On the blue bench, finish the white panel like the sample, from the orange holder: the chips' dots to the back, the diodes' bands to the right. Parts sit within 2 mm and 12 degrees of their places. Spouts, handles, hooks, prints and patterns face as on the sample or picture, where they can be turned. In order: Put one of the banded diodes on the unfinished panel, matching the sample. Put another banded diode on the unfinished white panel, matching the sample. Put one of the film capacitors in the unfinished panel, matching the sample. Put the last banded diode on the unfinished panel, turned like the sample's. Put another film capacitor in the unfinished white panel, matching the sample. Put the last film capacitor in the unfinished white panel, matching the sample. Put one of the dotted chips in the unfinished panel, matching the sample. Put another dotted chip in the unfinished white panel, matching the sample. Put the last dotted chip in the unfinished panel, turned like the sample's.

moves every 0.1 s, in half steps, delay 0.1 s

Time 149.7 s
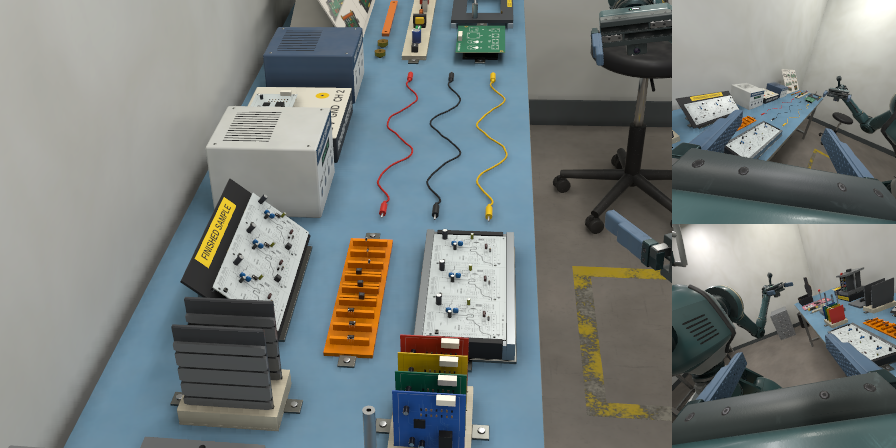C532 R610649598482507402403514519110e684684641 L581637472467507594595501533110e646691431

hold
B501502501
B505506503
B511512507
B517518510
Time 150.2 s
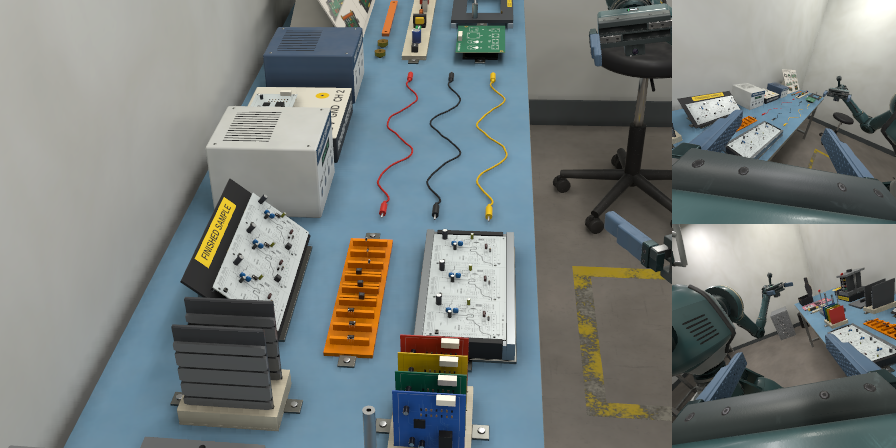C532 R607649596483507402403514518110e680684639 L579637470467507594594501533110e644691429

B522524513
B525529516
B528532518
B531535520
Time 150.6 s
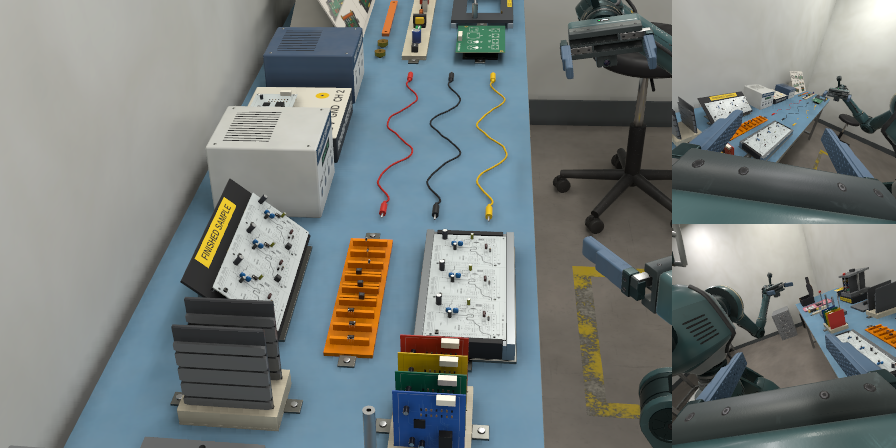C532 R592649584488507401402514513110e663684630 L569637456462507592593501538110e636691419

B533537520
B534538521
B533537521
B531536520
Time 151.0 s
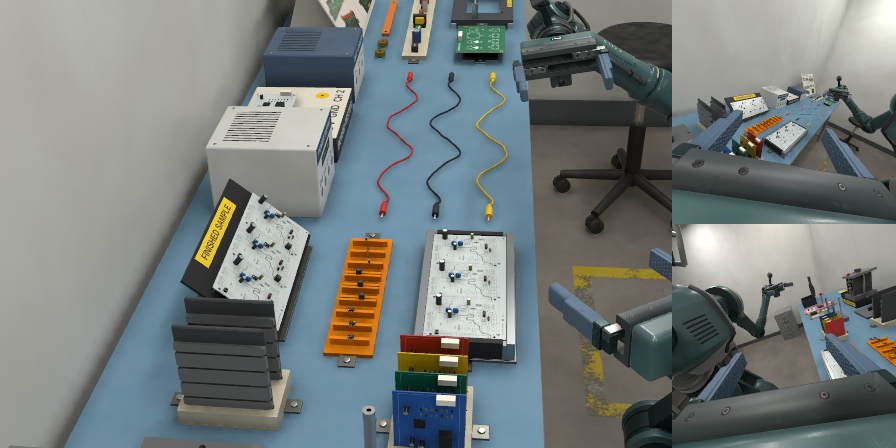C532 R571649566494507400401514507110e639684617 L556637438457507590590501543110e626691405

B529533518
B527530517
B523525515
B518520512
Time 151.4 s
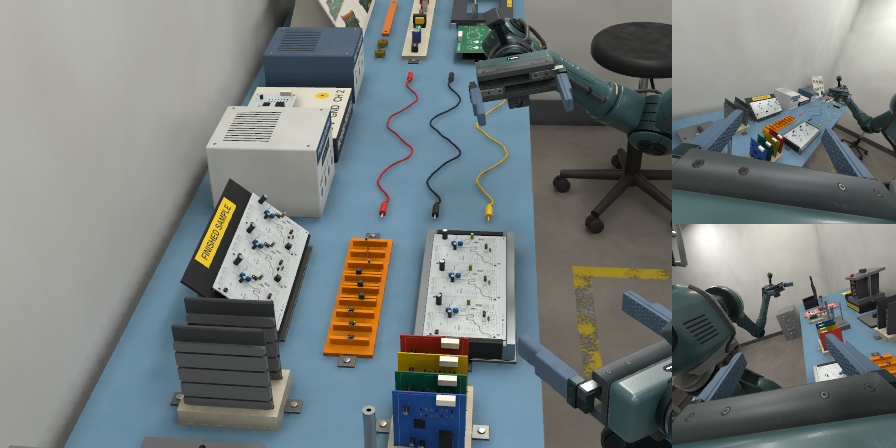C532 R555649551499507400401514502110e621684605 L547637422453507588588501548110e618691392

B513515508
B507509504
hold
hold
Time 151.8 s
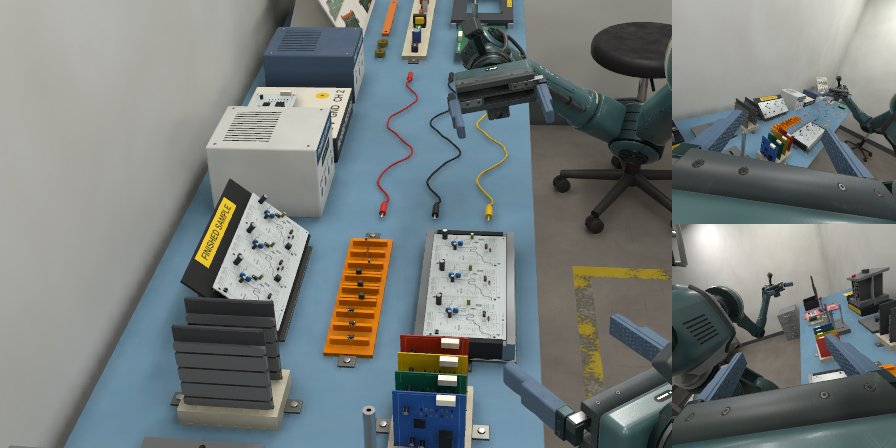C532 R550649545500507400401514501110e615684601 L544637416451507587587501549110e616691388

hold
hold
hold
hold
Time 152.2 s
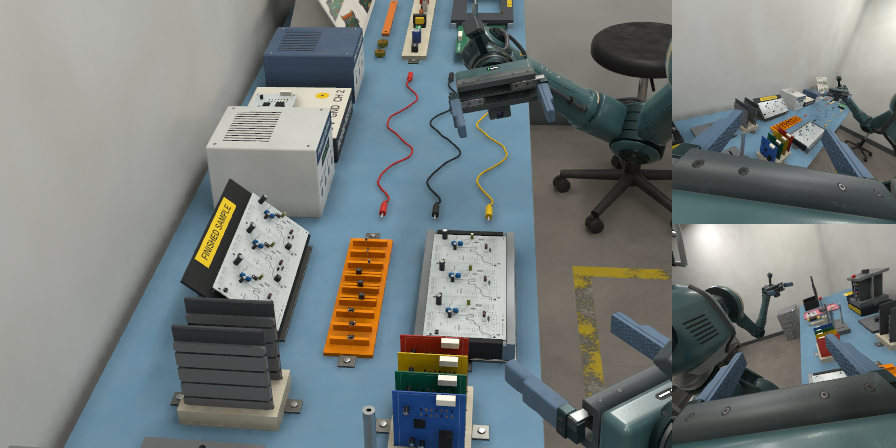C532 R551649546500507400401514501110e616684601 L544637417451507587587501549110e616691388

R497502503503500500460
R491504505506500500460
R476514513513502502460
R460526519521502503460
R449544526528504502460
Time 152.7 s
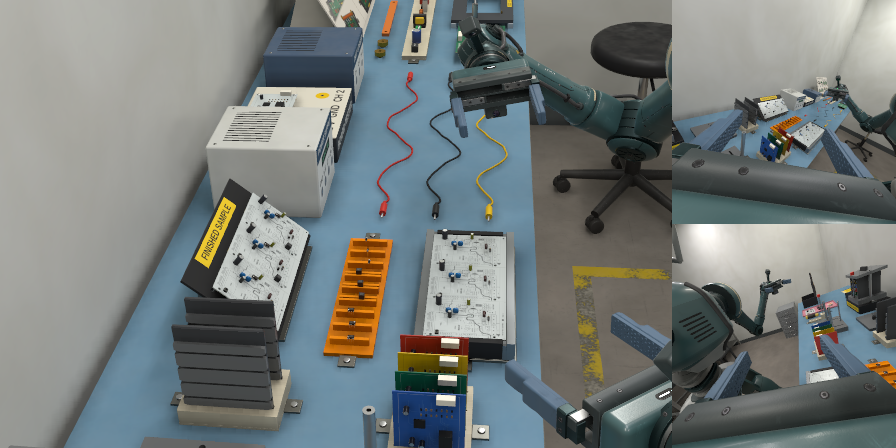C532 R547651547499514401401513503087e612682603 L544637417451507587587501549110e616691388

R441560530534504502460
R437572531535504504460
R437580531535504504460
R438588530534506502465
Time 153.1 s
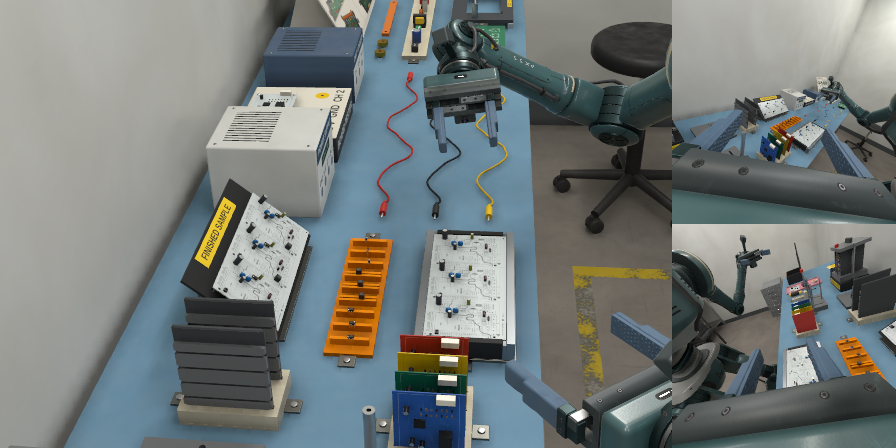C532 R535663553497536407401509507051e604676605 L544637417451507587587501549110e616691388

R440594531535506504500
R438598533535504504500
R438602530535504504500
R444596527531504502500
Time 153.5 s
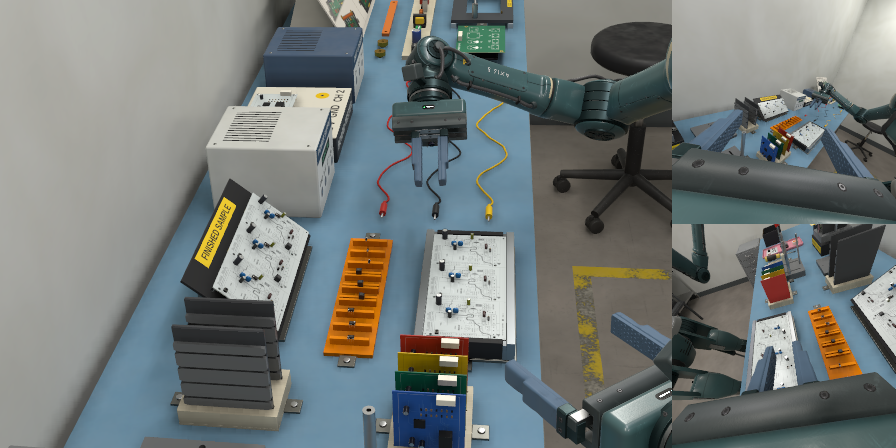C532 R522683560493558419401504512021e598674604 L544637417451507587587501549110e616691388

R453584522527504503500
R469556516518504503500e482506486
R484530506510502502500
R494510502
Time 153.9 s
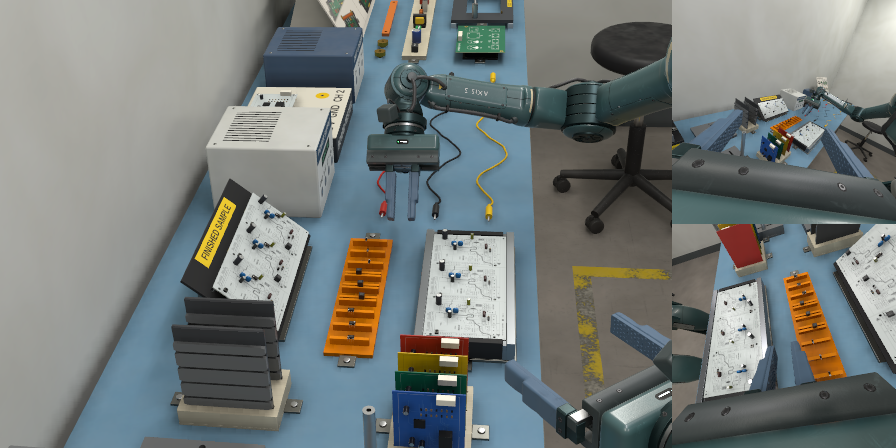C532 R514698564490570429401500514021e594675601 L544637417451507587587501549110e616691388

hold
hold
R495502504
R487506509
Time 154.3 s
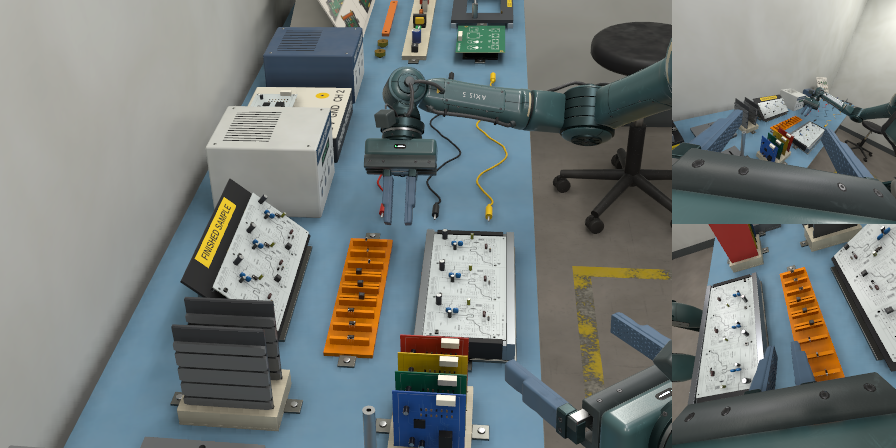C532 R513699564490571430401500515021e593675601 L544637417451507587587501549110e616691388

R469512519503500500500
R456520528
R450528534503500500500
R454534532
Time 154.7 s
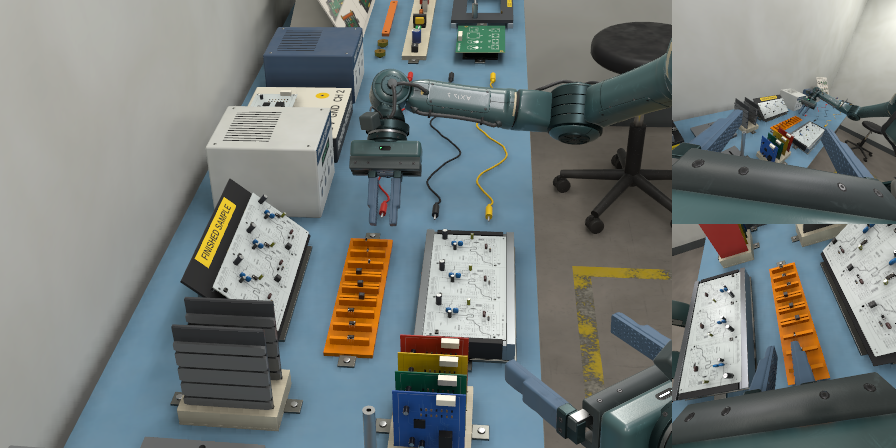C532 R506702569490572431401500514021e588673599 L544637417451507587587501549110e616691388

R466532522501500502500
R482526510
R494516505
R498508501
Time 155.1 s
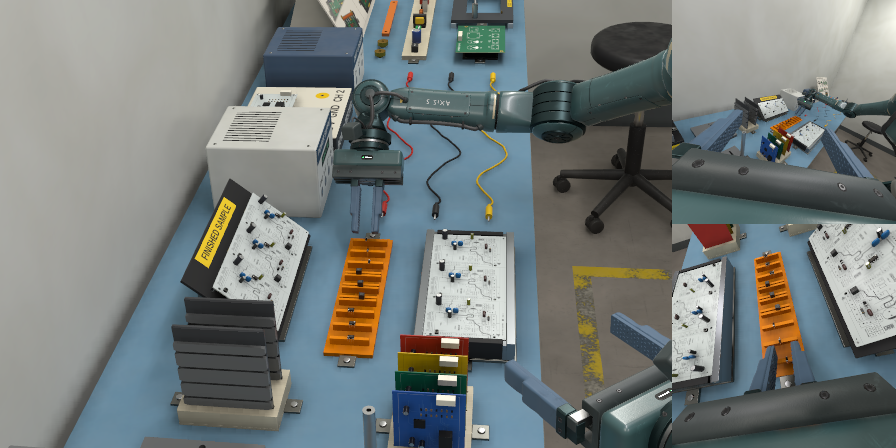C532 R500708573490572431401499514021e580670595 L544637417451507587587501549110e616691388

hold
hold
hold
hold
R501506502
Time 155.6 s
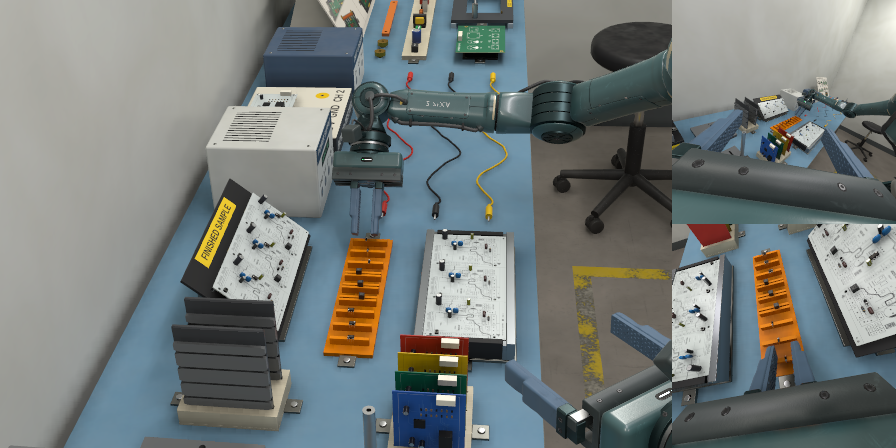C532 R500708573490572432401499514021e580670595 L544637417451507587587501549110e616691388

R501510502
R503512500
R503508500
R501506502
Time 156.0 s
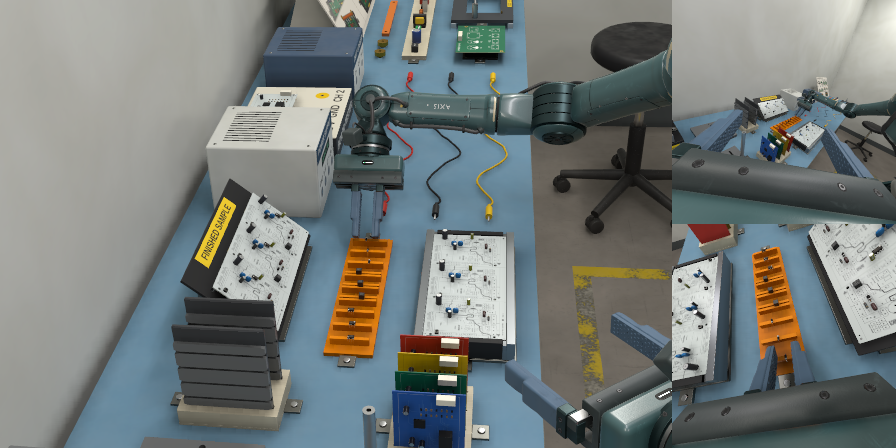C532 R500710573490572432401499514021e581671595 L544637417451507587587501549110e616691388

R500504500
hold
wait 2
R500502500500500500479
hold
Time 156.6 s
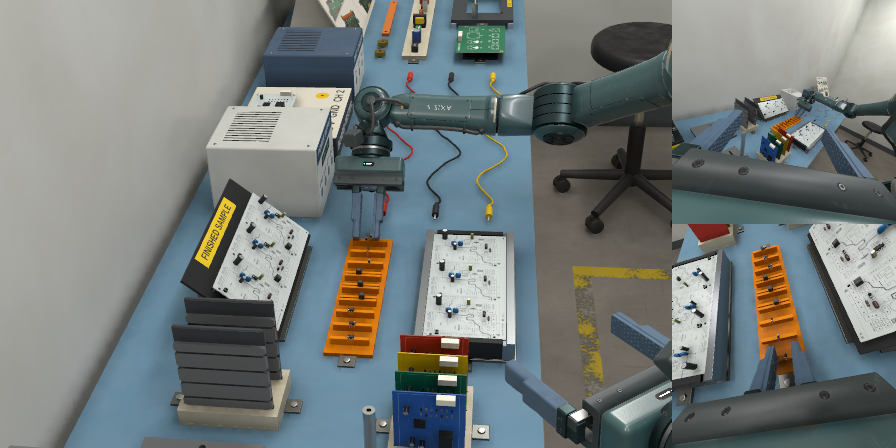C532 R500711573489572432401499514020e581671595 L544637417451507587587501549110e616691388

hold
hold
hold
hold
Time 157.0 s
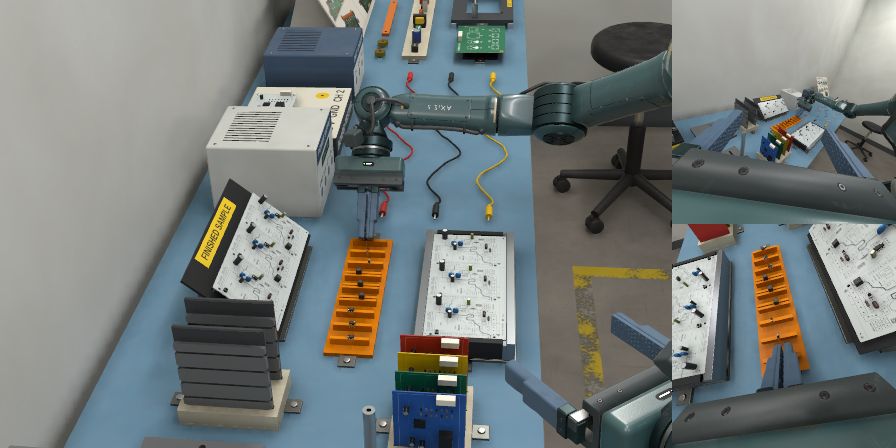C532 R500711573489572432401499514002e581671595 L544637417451507587587501549110e616691388

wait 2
R500498500
R502492499
R502478499
R506462495
R521452479
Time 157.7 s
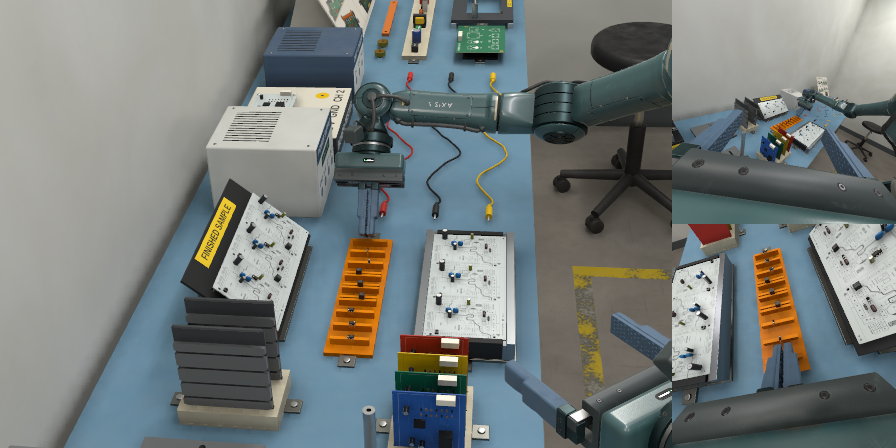C532 R501707572489572432401499514002e582670596 L544637417451507587587501549110e616691388

R542450460
R560458444e558528521
R572472434502498499500e563530517
R577486427e564528513
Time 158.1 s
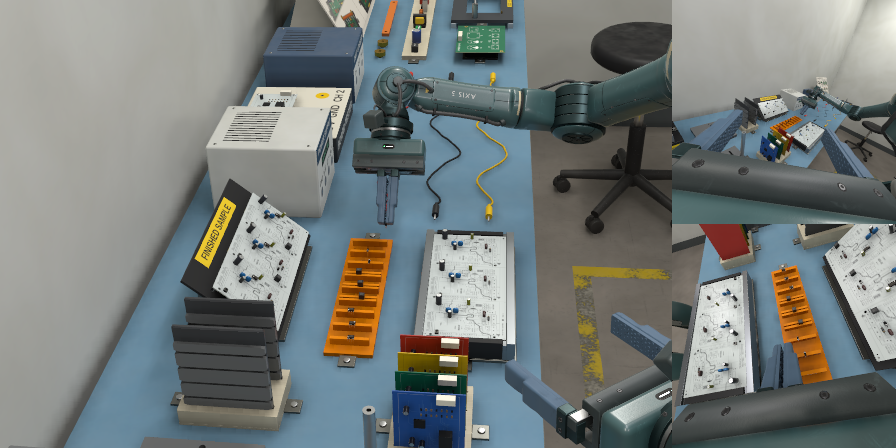C532 R512698562489573432401499515002e593675601 L544637417451507587587501549110e616691388

R579494426
R577498427
R577500427
R576502428
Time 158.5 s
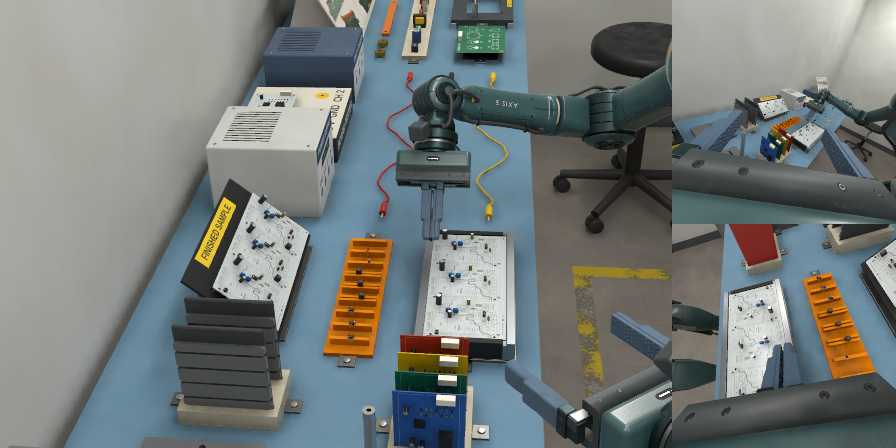C532 R529698547489573432401499514002e605679603 L544637417451507587587501549110e616691388

R573504431
R563510442
R547518456e533516492
R527526476
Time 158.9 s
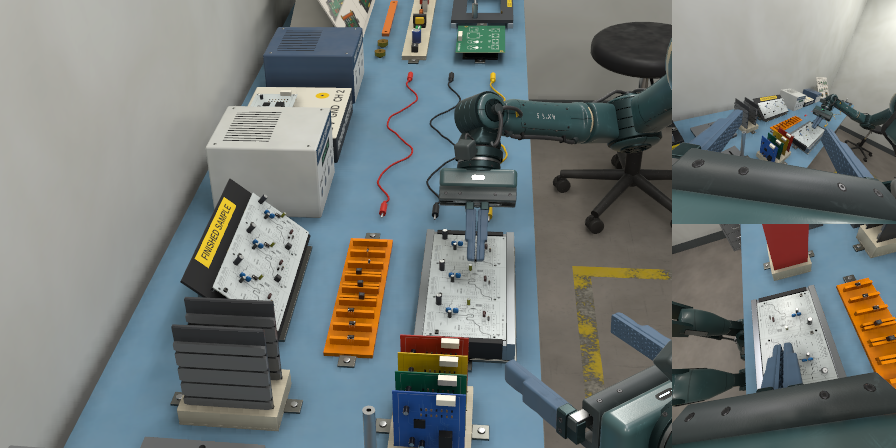C532 R542700535489573432401499514002e614682603 L544637417451507587587501549110e616691388

R511526491
R502520499
R497512500
hold
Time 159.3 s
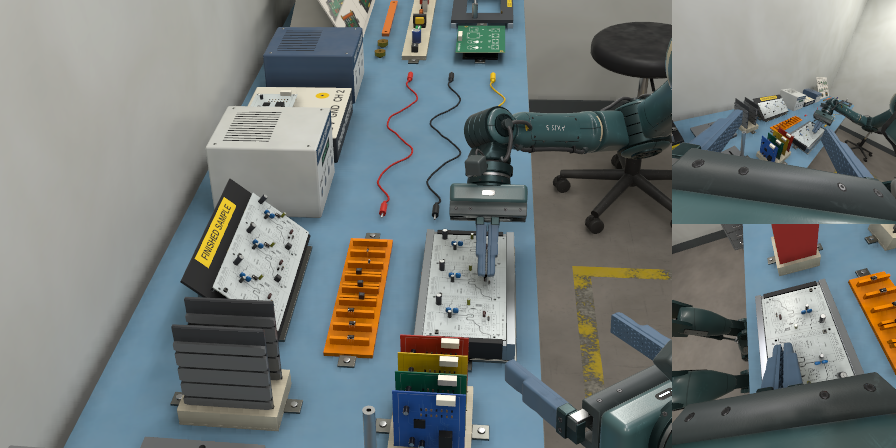C532 R543704534490572432401499514002e616683602 L544637417451507587587501549110e616691388

hold
hold
R500504500
R500508500498500501500
R500508500
